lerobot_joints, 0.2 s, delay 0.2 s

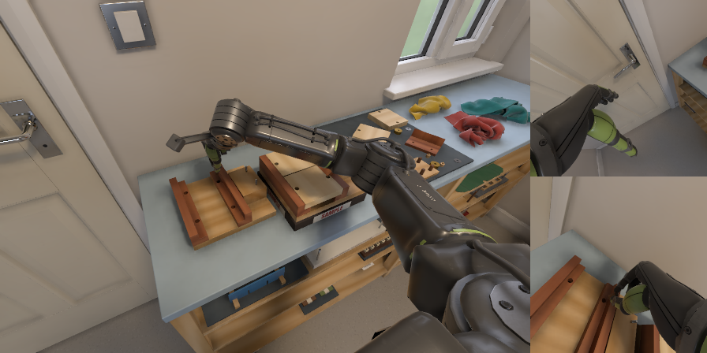R joints 70 35 -64 98 42 -81 54, 585 -136 98, 7 0 -100, 100 3 7, 0, tips 16 37 124, 16 58 125, 6 44 69, -10 41 61, -22 40 55. L joints 109 65 -72 102 83 -93 35, 479 331 317, 0 -1 -100, -100 0 0, 96, tips 15 12 123, 21 -106 124, 4 -106 125, -13 -107 122, -28 -104 102. Torso joints 339. Base. Camera 96 -36 512, 65 -33 -69, -45 -89 0
{"right_j1.pos": 70.1, "right_j2.pos": 34.6, "right_j3.pos": -64.5, "right_j4.pos": 98.0, "right_j5.pos": 41.7, "right_j6.pos": -81.4, "right_j7.pos": 53.6, "right_grip.pos": 0, "right_thumb_x.pos": 15.6, "right_thumb_y.pos": 36.6, "right_thumb_z.pos": 124.3, "right_index_x.pos": 15.8, "right_index_y.pos": 58.2, "right_index_z.pos": 125.2, "right_middle_x.pos": 6.0, "right_middle_y.pos": 43.6, "right_middle_z.pos": 68.7, "right_ring_x.pos": -9.8, "right_ring_y.pos": 41.3, "right_ring_z.pos": 60.8, "right_little_x.pos": -21.6, "right_little_y.pos": 39.6, "right_little_z.pos": 55.0, "left_j1.pos": 109.4, "left_j2.pos": 65.0, "left_j3.pos": -72.4, "left_j4.pos": 101.5, "left_j5.pos": 83.4, "left_j6.pos": -92.9, "left_j7.pos": 35.3, "left_grip.pos": 100, "left_thumb_x.pos": 15.3, "left_thumb_y.pos": 12.1, "left_thumb_z.pos": 123.0, "left_index_x.pos": 21.1, "left_index_y.pos": -105.7, "left_index_z.pos": 124.2, "left_middle_x.pos": 4.0, "left_middle_y.pos": -106.2, "left_middle_z.pos": 125.3, "left_ring_x.pos": -12.5, "left_ring_y.pos": -106.9, "left_ring_z.pos": 121.5, "left_little_x.pos": -28.1, "left_little_y.pos": -104.4, "left_little_z.pos": 102.2, "t1.pos": 338.9, "forward.pos": 0.0, "left.pos": 0.0, "turn_left.pos": 0.0}

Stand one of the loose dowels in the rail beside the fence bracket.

{"right_j1.pos": 69.2, "right_j2.pos": 34.7, "right_j3.pos": -64.9, "right_j4.pos": 98.4, "right_j5.pos": 40.5, "right_j6.pos": -80.8, "right_j7.pos": 54.1, "right_grip.pos": 0, "right_thumb_x.pos": 15.2, "right_thumb_y.pos": 39.7, "right_thumb_z.pos": 123.0, "right_index_x.pos": 15.7, "right_index_y.pos": 55.0, "right_index_z.pos": 124.3, "right_middle_x.pos": 5.9, "right_middle_y.pos": 44.2, "right_middle_z.pos": 69.0, "right_ring_x.pos": -9.8, "right_ring_y.pos": 40.8, "right_ring_z.pos": 61.1, "right_little_x.pos": -21.4, "right_little_y.pos": 39.6, "right_little_z.pos": 54.9, "left_j1.pos": 109.4, "left_j2.pos": 64.9, "left_j3.pos": -72.4, "left_j4.pos": 101.5, "left_j5.pos": 83.4, "left_j6.pos": -92.9, "left_j7.pos": 35.3, "left_grip.pos": 100, "left_thumb_x.pos": 14.9, "left_thumb_y.pos": 11.5, "left_thumb_z.pos": 123.1, "left_index_x.pos": 21.1, "left_index_y.pos": -105.7, "left_index_z.pos": 124.2, "left_middle_x.pos": 4.0, "left_middle_y.pos": -106.2, "left_middle_z.pos": 125.3, "left_ring_x.pos": -12.5, "left_ring_y.pos": -106.9, "left_ring_z.pos": 121.5, "left_little_x.pos": -28.1, "left_little_y.pos": -104.4, "left_little_z.pos": 102.2, "t1.pos": 338.9, "forward.pos": 0.0, "left.pos": -0.1, "turn_left.pos": 0.0}
